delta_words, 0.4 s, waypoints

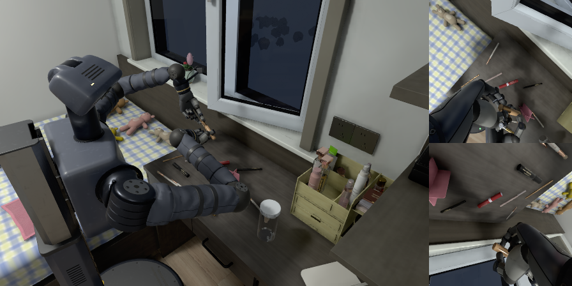R -4 675 1029, 79 -4 61, -34 80 49, 3, tips 17 33 106, 18 58 108, 7 45 63, -10 43 56, -22 41 51. L -56 630 1074, 52 55 -65, 13 -81 -57, 9, tips 15 -35 125, 24 -58 125, 6 -60 125, -10 -41 60, -21 -40 55. Base. Camera 880, 0 57 82, 100 0 0

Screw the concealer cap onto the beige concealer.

R down 1 away 1 tipnear 4 ccw 4 tipleft 5 close 3t501505497i501494497m500500500r500499501l501499501 L right 0 tipaway 12 cw 13 tipright 15 close 9t500494499i499502500m500504499r500500499l500500500 B500500500
